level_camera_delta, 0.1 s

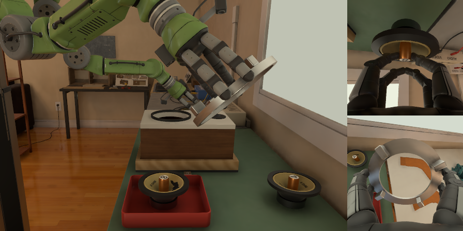R 95 70 413, 64 70 -33, -17 -29 -94, 126, tips 19 -81 142, 18 82 142, -18 82 141, -18 -81 143. L 98 265 1177, 71 68 18, -24 0 97, 19, tips 18 17 145, 18 -18 145, -18 -5 141, -18 5 141. Base. Camera 395, 0 25 97, 100 -2 0

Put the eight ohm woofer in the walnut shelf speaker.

R499499500t500514505i500477508m500481507r500522507 L499467499500500500485t501468482i500543472m500530480r500470480 B500500500
